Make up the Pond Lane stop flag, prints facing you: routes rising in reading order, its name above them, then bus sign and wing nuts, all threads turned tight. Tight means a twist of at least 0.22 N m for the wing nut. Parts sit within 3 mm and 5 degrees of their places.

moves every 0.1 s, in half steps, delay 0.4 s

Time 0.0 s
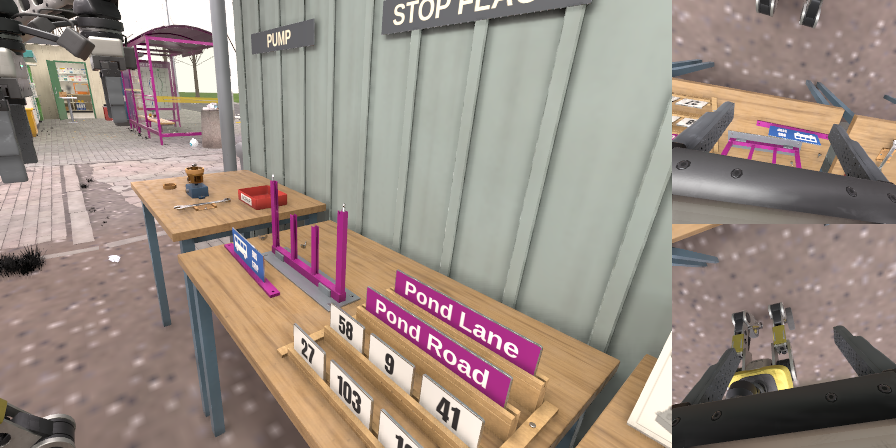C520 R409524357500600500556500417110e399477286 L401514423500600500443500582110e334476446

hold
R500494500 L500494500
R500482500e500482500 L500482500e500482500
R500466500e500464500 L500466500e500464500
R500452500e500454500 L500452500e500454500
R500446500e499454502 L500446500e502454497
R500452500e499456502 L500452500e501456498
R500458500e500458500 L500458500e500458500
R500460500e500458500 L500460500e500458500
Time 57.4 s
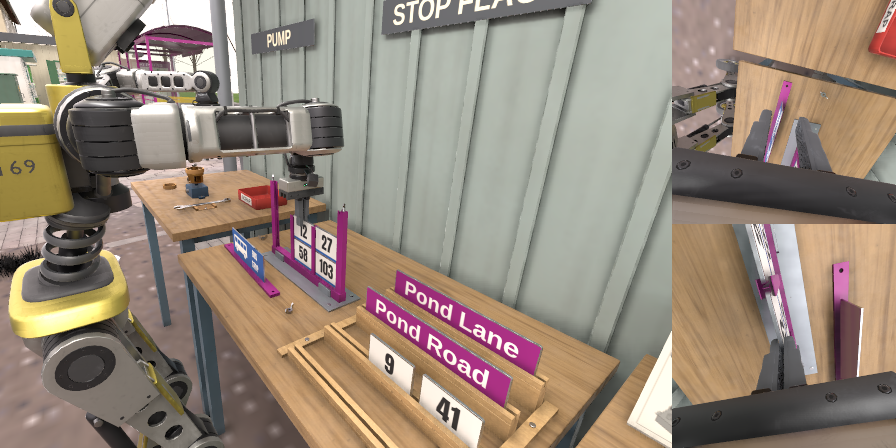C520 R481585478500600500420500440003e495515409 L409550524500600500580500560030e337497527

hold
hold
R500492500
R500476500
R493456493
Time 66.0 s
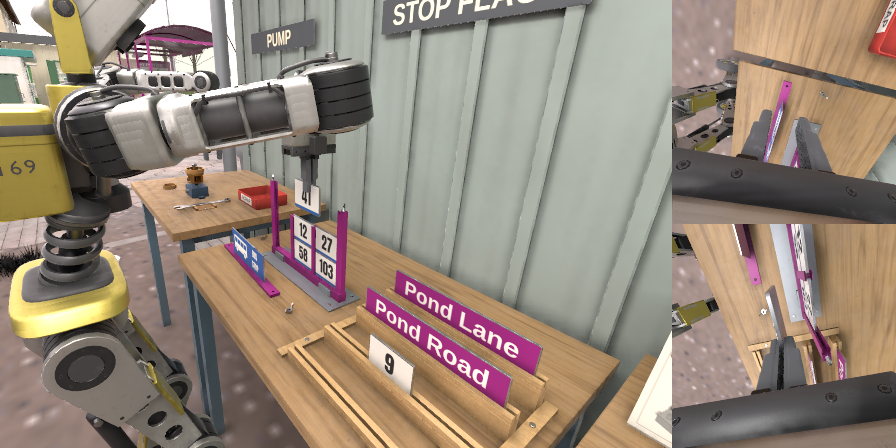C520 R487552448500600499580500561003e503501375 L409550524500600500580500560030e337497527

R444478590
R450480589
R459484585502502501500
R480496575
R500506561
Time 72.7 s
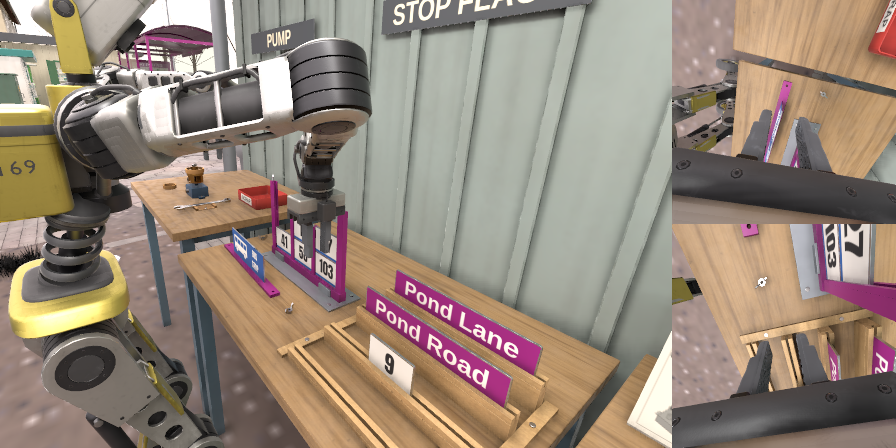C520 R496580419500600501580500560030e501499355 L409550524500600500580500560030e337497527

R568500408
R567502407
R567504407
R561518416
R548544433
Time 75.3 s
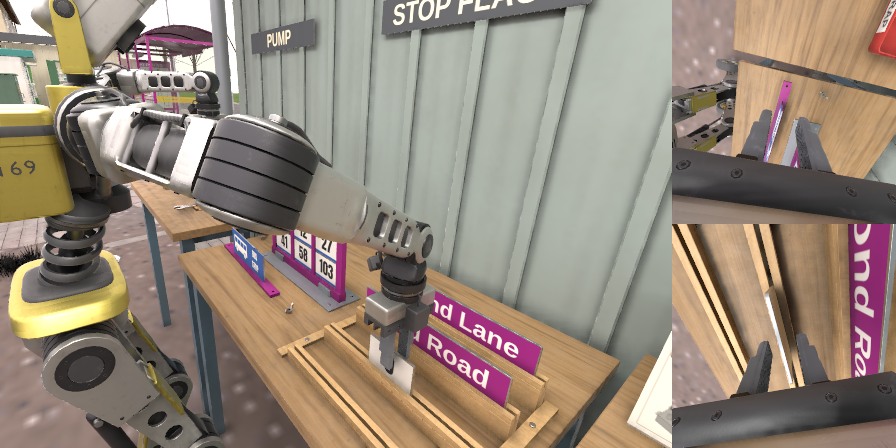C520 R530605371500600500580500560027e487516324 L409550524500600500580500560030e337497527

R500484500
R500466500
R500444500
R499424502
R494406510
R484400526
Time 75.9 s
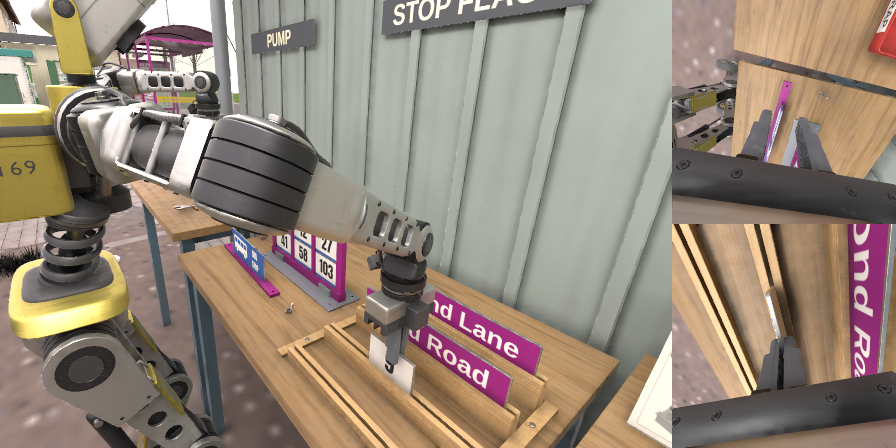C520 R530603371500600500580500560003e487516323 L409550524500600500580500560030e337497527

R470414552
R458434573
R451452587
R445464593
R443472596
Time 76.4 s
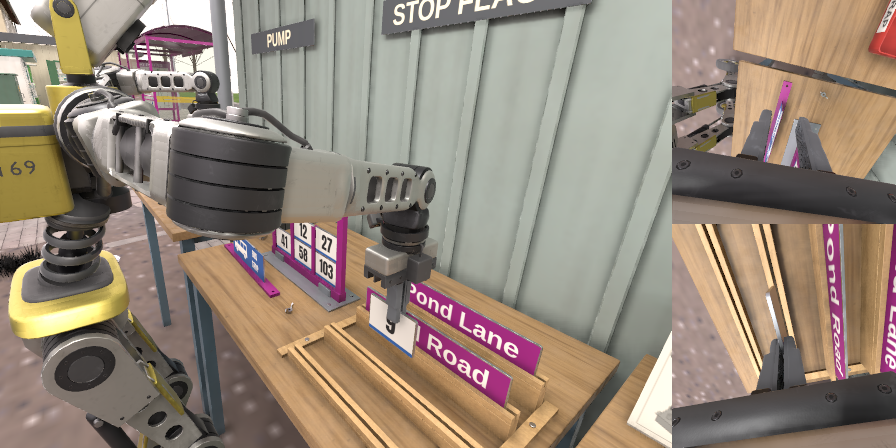C520 R529582374501600500580499560003e483515319 L409550524500600500580500560030e337497527

R443472596
R445472597e540470572
R444472595e535464576
R444470595
R444470595
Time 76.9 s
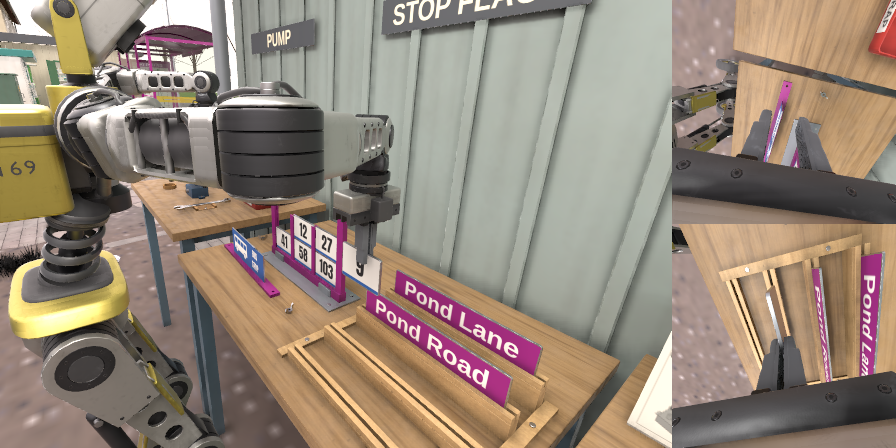C520 R517570394501600500580500560003e491510329 L409550524500600500580500560030e337497527

R445470597
R445472597
R446472596e505468602
R444472595e497468599
R444470595e489472601
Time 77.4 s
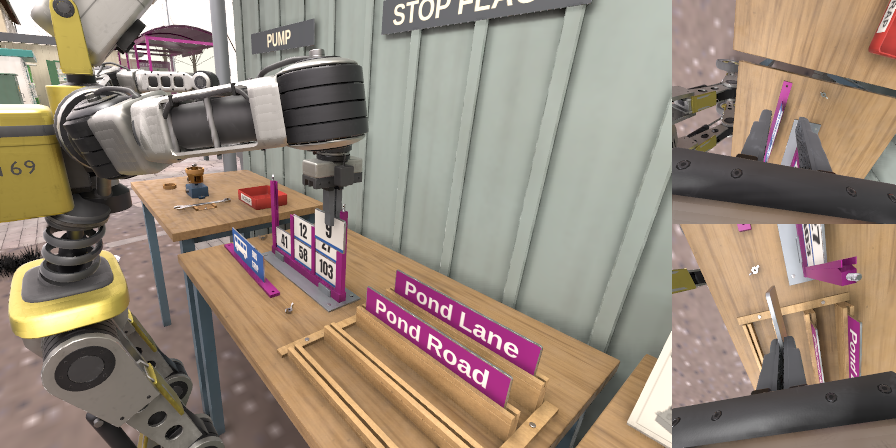C520 R501561422501600500580500560003e500502351 L409550524500600500580500560030e337497527

R444470595
R446470596
R443470596
R444470595
R446472596
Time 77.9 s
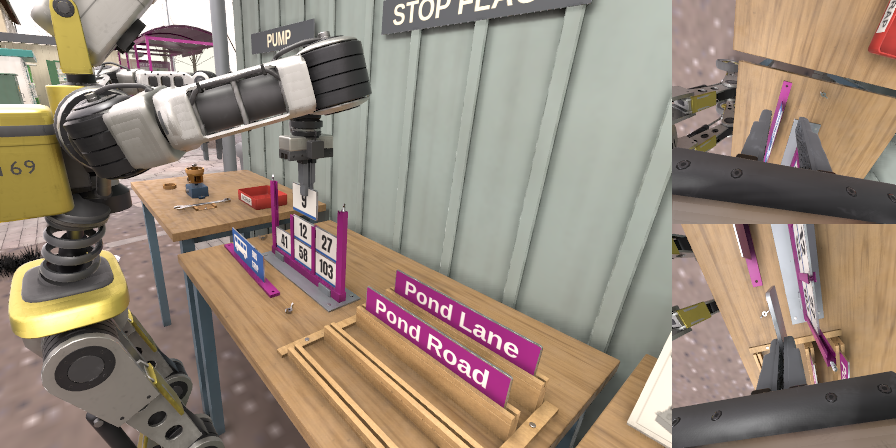C520 R486554448500600500580500560003e501494378 L409550524500600500580500560030e337497527

R449474593
R456478590
R477490580
R498504564
R513512548
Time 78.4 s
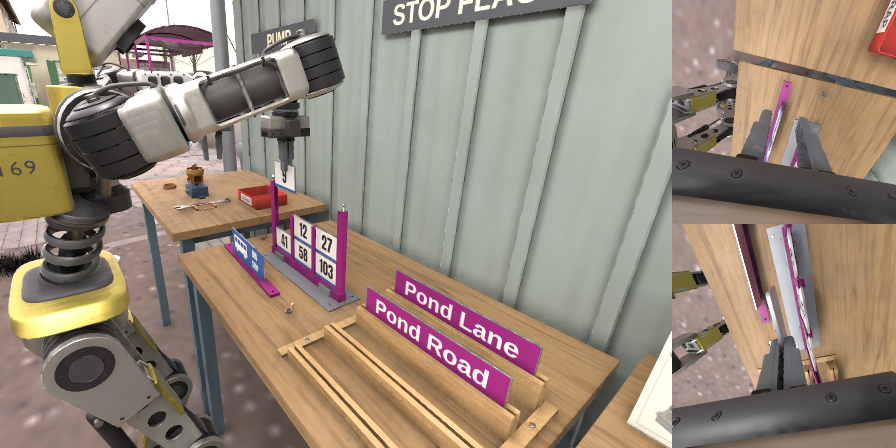C520 R471546474500600499580500560003e492490405 L409550524500600500580500560030e337497527

R517514534
R513508517
R506502506
hold
hold
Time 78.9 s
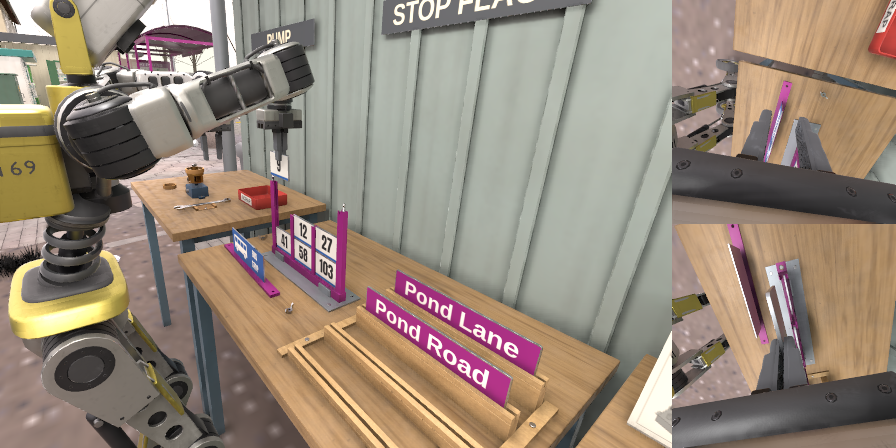C520 R466544494500600500580500560003e479492423 L409550524500600500580500560030e337497527

R499508502
R499518502
R497524501
R497524501
R499524502
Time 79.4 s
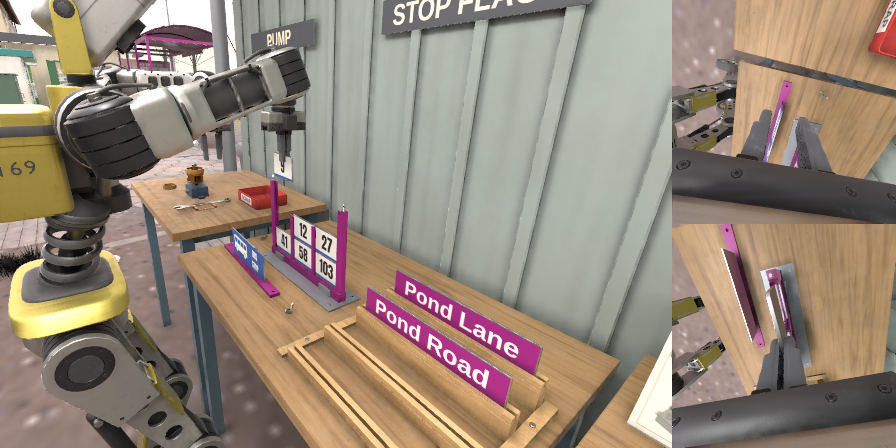C520 R468545496500600500580500560003e478493425 L409550524500600500580500560030e337497527

R500528500
R500540500
R500554500
R500566500
R500574500
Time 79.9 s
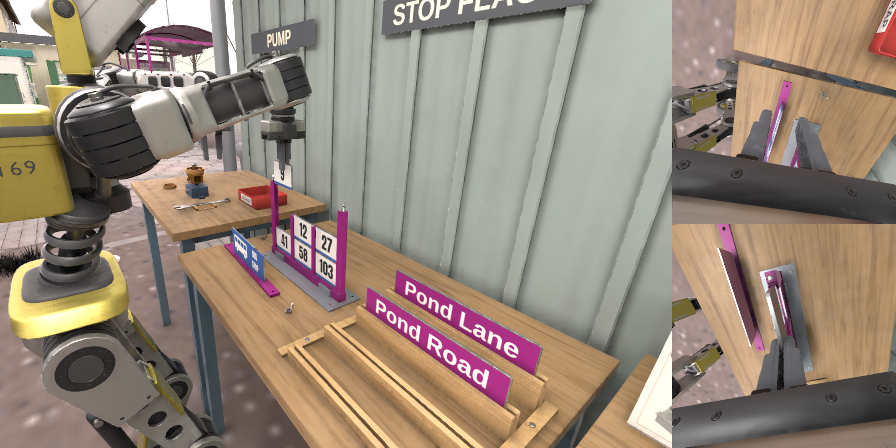C520 R467552496500600500580500560003e479496425 L409550524500600500580500560030e337497527

R500576500
R500576500
R500570500
R500562500
R500544500
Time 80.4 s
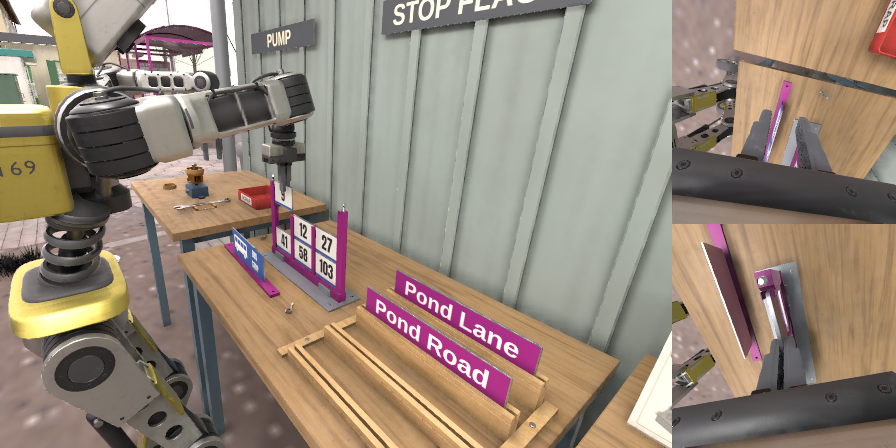C520 R467568496500600500580500560003e480503426 L409550524500600500580500560030e337497527

R500528500
R500512500
hold
hold
hold
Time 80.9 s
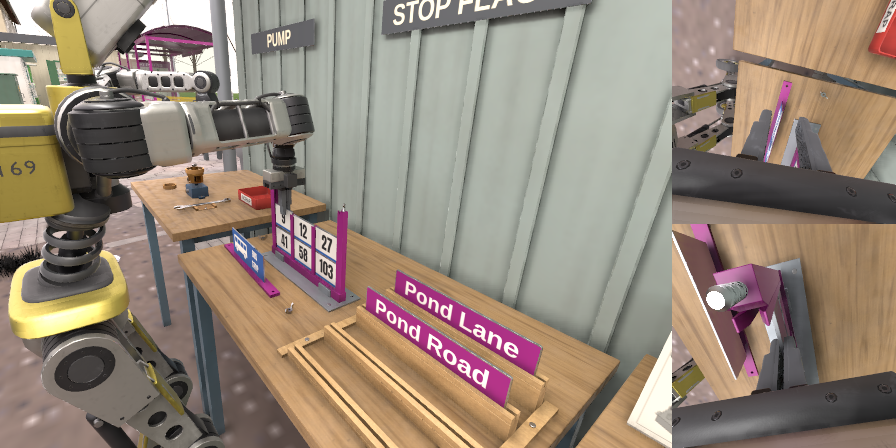C520 R467584496500600500580500560003e480512427 L409550524500600500580500560030e337497527

R502500501499500502527
hold
hold
hold
R500492500
R500476500
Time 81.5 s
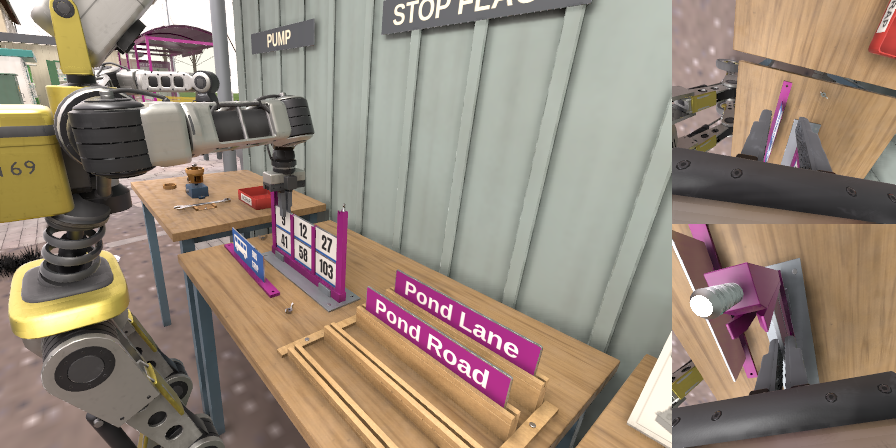C520 R467585496500600500580500560020e480513427 L409550524500600500580500560030e337497527

R507454493
R520436479
R541436460
R561452439
R574466426
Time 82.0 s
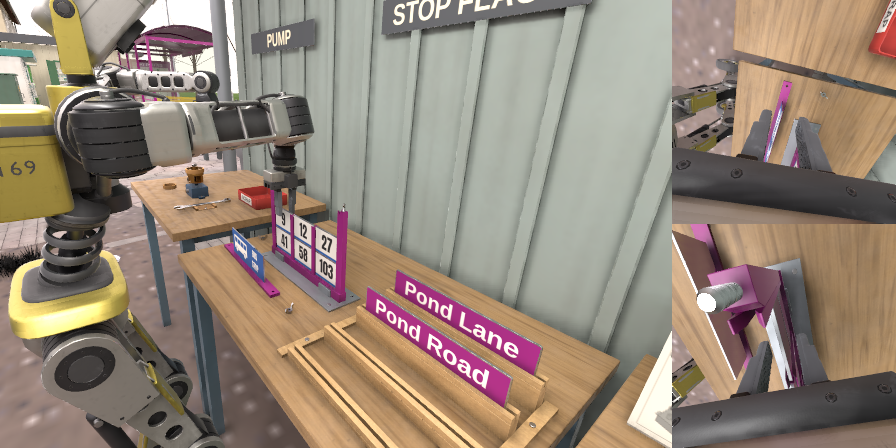C520 R468583496500600500580501560030e480512427 L409550524500600500580500560030e337497527

R578470423
R577468425
R575470424
R575470424
R578470423500500500500
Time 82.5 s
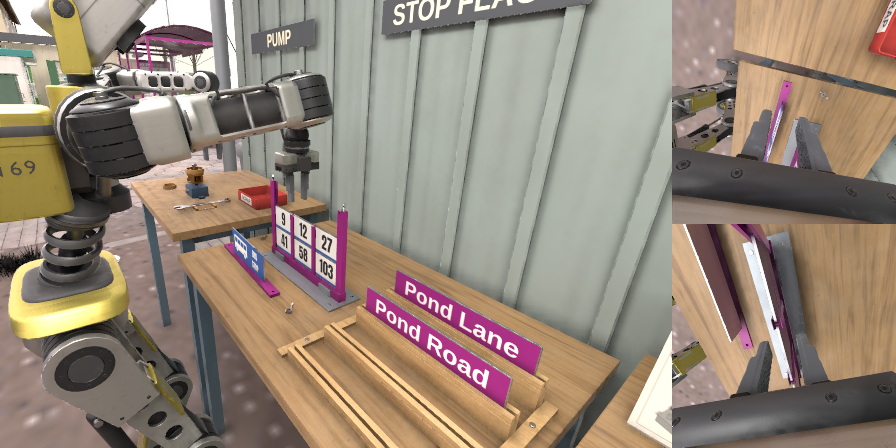C520 R478570486500600500580500560030e491503414 L409550524500600500580500560030e337497527

R578468423
R577470425e512484427
R575470424
R577470425
R577470425
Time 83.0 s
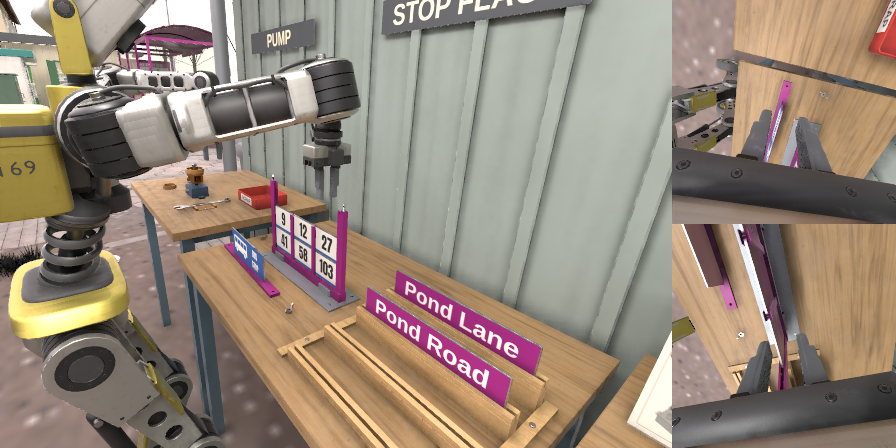C520 R500561464500600500580500560030e500499392 L409550524500600500580500560030e337497527

R577470425
R577468425
R578468423
R578470423
R577470425
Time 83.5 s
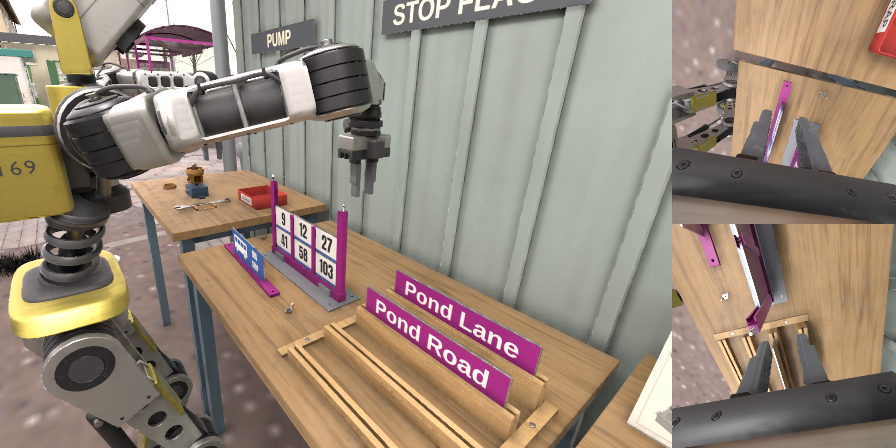C520 R520552443499600500580500560030e502497373 L409550524500600500580500560030e337497527

R577470425
R575470424
R575474424
R577482425
R566514435
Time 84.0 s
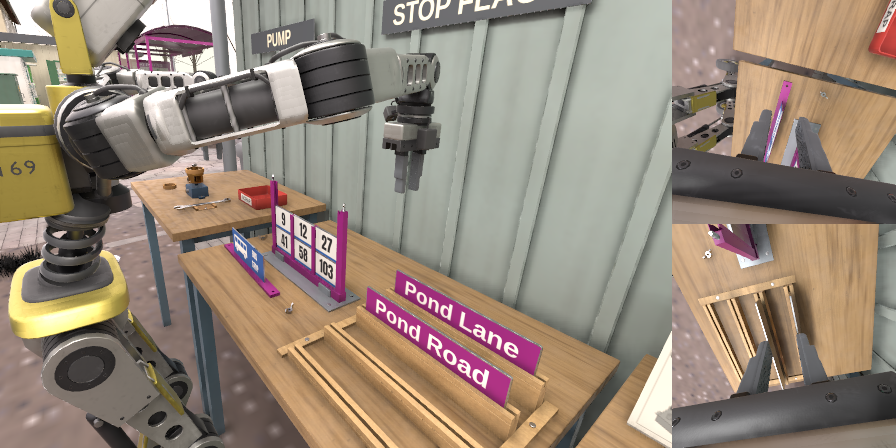C520 R541544422499600500580500560030e502497362 L409550524500600500580500560030e337497527

R546560456
R526596476
R511610490e503538483
R503612499
R499610502
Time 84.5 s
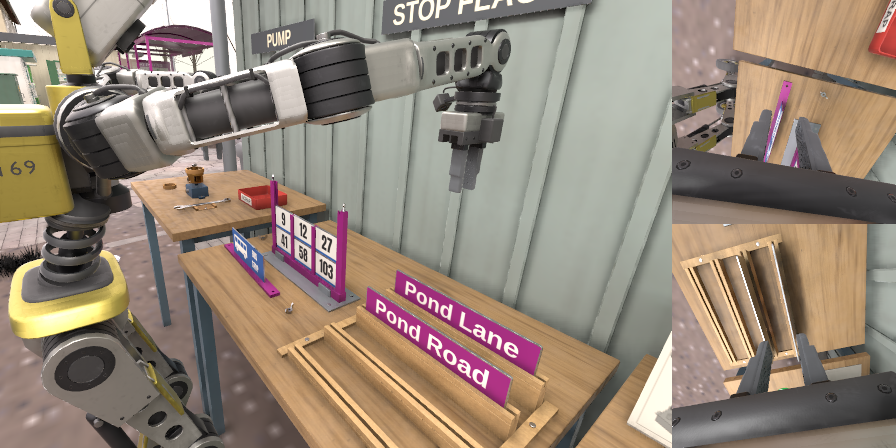C520 R560540403499600501580500560030e502498363 L409550524500600500580500560030e337497527

R499606502
R500598500
R500580500
R500558500
R500534500
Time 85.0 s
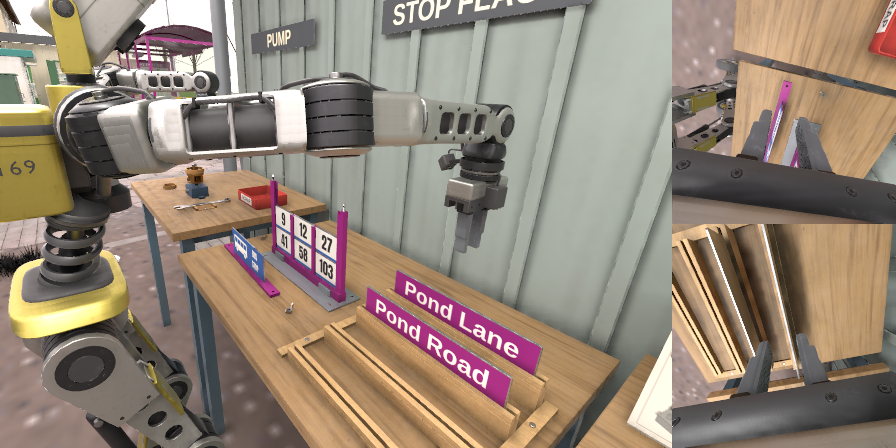C520 R564568399499600500580501560030e504508361 L409550524500600500580500560030e337497527

R499514502
hold
R500500500
hold
R500506500
